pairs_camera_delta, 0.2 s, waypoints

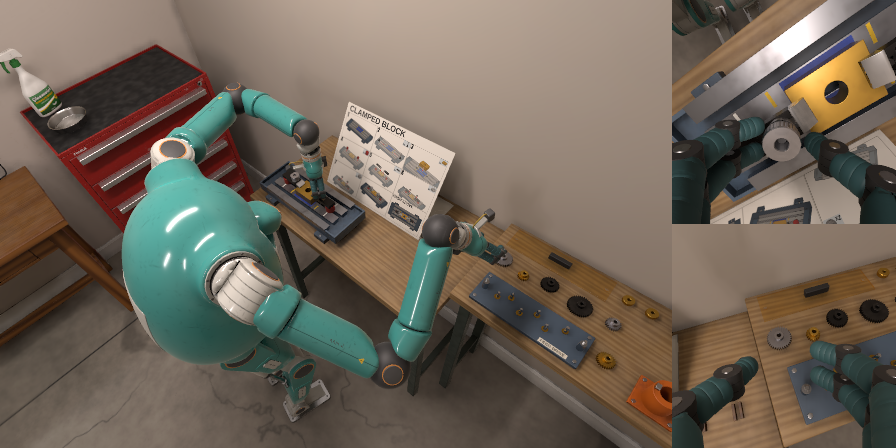R 371 47 986, 68 14 72, 49 65 -58, 41, tips 0 -30 145, 12 29 146, -12 29 147. L -56 -110 1312, 11 62 77, -14 -76 63, 32, tips 0 25 146, 12 -24 147, -12 -24 147. Base. Camera 1066, -11 -62 -78

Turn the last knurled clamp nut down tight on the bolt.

R: position x=+0 y=+0 z=+0 grip=+1 thumb thumb_x=+0 thumb_y=-1 thumb_z=+0 index index_x=+0 index_y=+0 index_z=+0 middle middle_x=+0 middle_y=+0 middle_z=+0 | L: position x=-1 y=+0 z=+0 rotation rx=-3.1 ry=-17.5 rz=-21.9 grip=+1 thumb thumb_x=+0 thumb_y=+0 thumb_z=+0 index index_x=+0 index_y=+0 index_z=+0 middle middle_x=+0 middle_y=+0 middle_z=+0 | base forward=+0 left=+0 turn_left=+0.0
